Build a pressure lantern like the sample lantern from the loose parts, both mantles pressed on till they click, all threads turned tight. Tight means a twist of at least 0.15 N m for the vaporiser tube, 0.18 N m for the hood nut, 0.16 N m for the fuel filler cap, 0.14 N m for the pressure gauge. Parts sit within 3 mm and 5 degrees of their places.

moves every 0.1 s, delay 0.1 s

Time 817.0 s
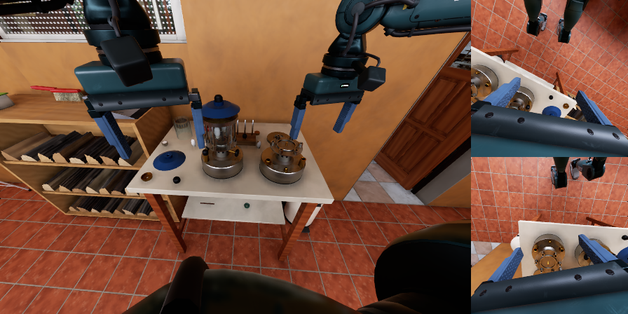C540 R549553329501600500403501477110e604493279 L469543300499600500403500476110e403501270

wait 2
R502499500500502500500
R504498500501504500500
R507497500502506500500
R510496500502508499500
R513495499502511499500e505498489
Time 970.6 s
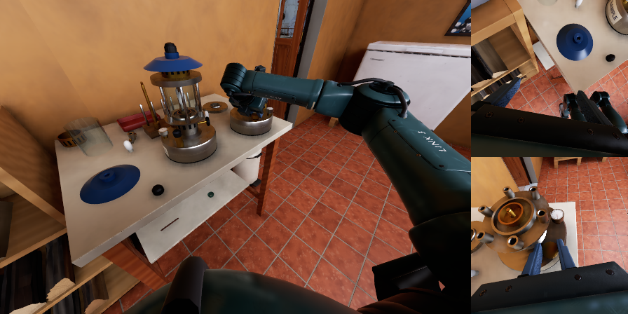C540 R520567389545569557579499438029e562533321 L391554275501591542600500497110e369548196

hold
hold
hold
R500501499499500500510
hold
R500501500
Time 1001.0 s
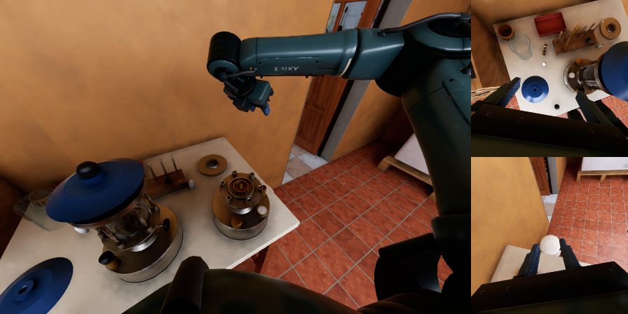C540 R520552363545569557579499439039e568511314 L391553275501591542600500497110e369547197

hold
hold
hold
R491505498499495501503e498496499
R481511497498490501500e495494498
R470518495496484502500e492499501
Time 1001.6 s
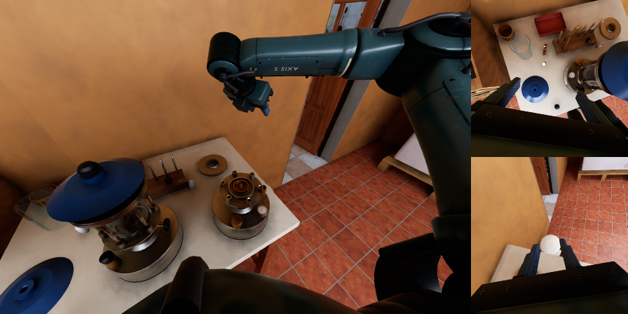C540 R517554362541570558582500442042e567510314 L391553275501591543600500497110e368547196

R461524493494479502500
R456527491494475503500
R454528491494474503500
R453529490493474502500
R453529490493474501500
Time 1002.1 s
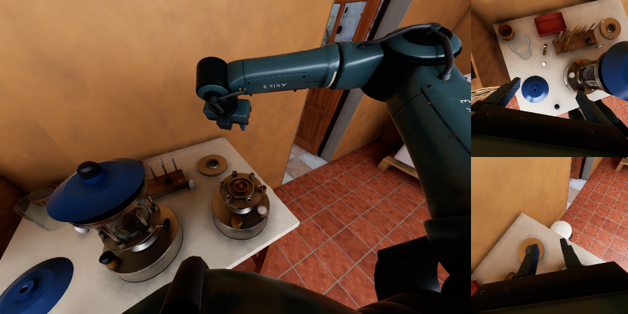C540 R495567358513578561598498480042e561516317 L391553275501591543600500497110e368547196

R453528489493474501500
R454528489493474500500
R455528489494474499500
R454529488494473499500
R455528488493474499500
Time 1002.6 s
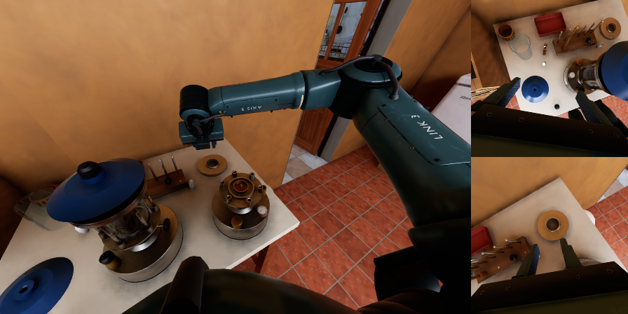C540 R471583352487585550596498528042e551526320 L391553275501591542600500497110e369547196

R456528488493474498500
R456528488494474497500
R456528487495474497500
R458527488495475497500
R463525489495477497500
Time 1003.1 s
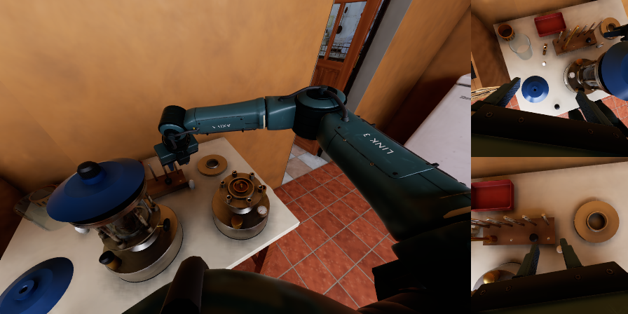C540 R447598345473592529572499570042e534538319 L391553275501591542600500497110e369547196

R471520492497482497500
R480514494498488498500
R490506497499494499500
hold
hold
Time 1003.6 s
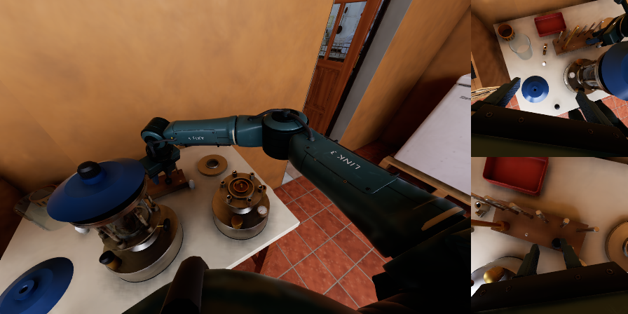C540 R435605342471594518553500585042e524544316 L391553275501591542600500497110e369547196

hold
hold
R504507506
R507515511
R506520509
R503520504
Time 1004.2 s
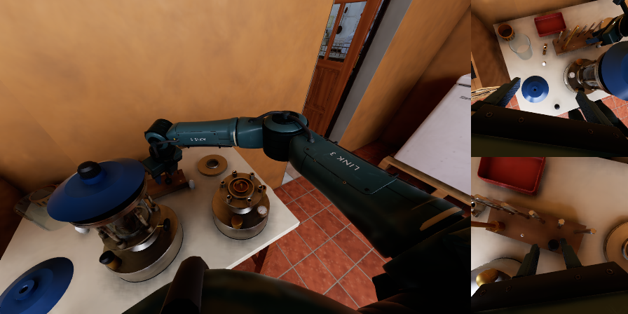C540 R437608344471594518553500585042e525546316 L391553275501591542600500497110e369547196

R501513501
hold
hold
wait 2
R500500500500500500475
hold
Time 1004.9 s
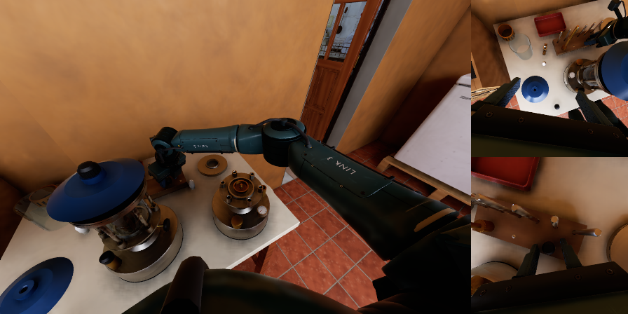C540 R438614345471594518553500585042e525549316 L391553275501591542600500497110e369547196

hold
hold
hold
hold
R500500500500500500492
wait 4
R500490500
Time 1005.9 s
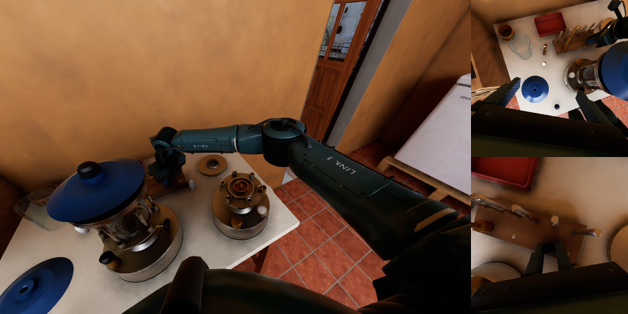C540 R438614345471594518553500585023e525549316 L391553275501591542600500497110e369547196

R501479501
R505470502500498500500
R511468504500496500500
R526470509500492501500
R539475513500488500500
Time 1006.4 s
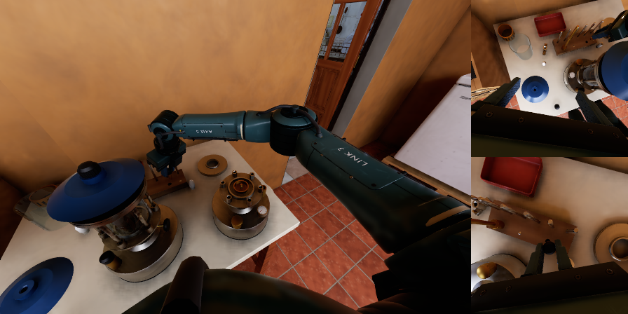C540 R443600347470594517547500588023e533541319 L391553275501590543600500497110e369547196

R547479514500486500500
R548480512500486500500
R550484508500486500500
R552487504500485500500
R554492499500485500500
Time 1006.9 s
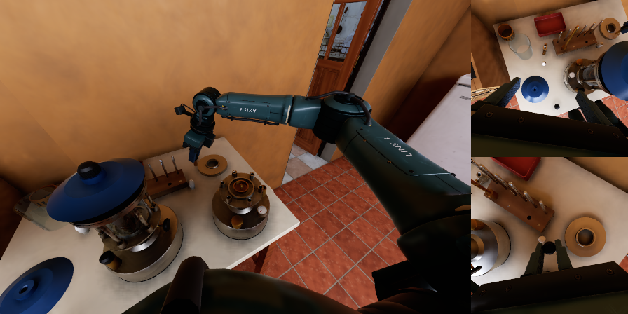C540 R470590352466594508523499597023e559539322 L391553275501590543600500497110e369547196

R553495495500486500500
R554498491499486499500
R554500490499486499500e548500486
R554501489500486500500
R554501488500486500500
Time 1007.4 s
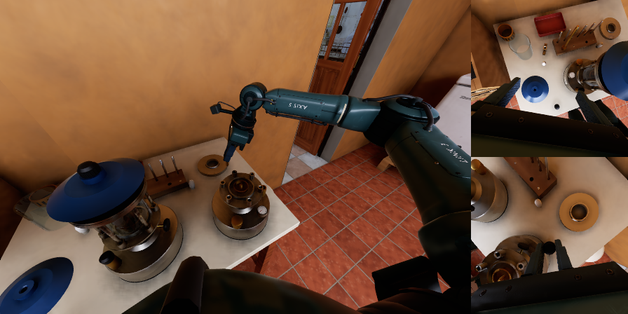C540 R498588348465594499497499600023e585539315 L391553275501591543600500497110e369547196

R552501483500486499500
R549501478500485499500
R540501469499485500500
R529500463499486500500
R518500465500489499500
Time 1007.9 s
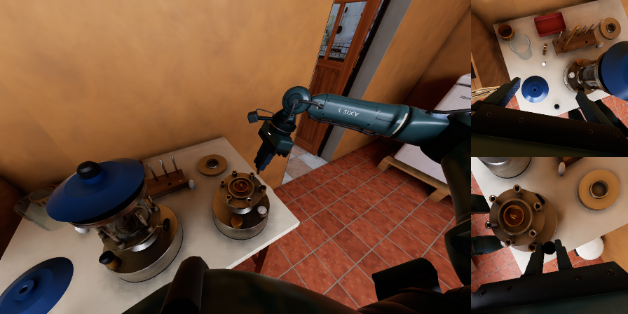C540 R521588334466594490471500596023e605541303 L391553275501591542600500497110e368547196

R508501474500492499500
R503501486
hold
hold
hold
hold
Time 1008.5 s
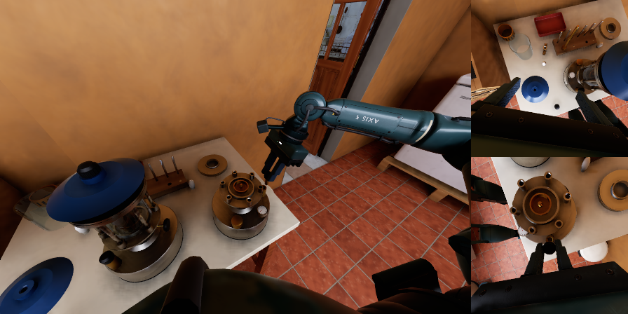C540 R524588327468594488464500593023e608542300 L391553275501591542600500497110e369547196

R496504497
R492509495
R494511497499500499500
R498510499e498500503
R500506500500500500500e500498500
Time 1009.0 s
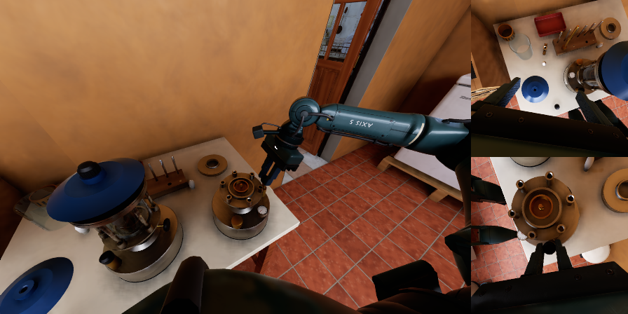C540 R521592326469594487464501593023e607542301 L391553275501591542600500497110e369547196

hold
R500501499
hold
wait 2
R500504499
R500509499
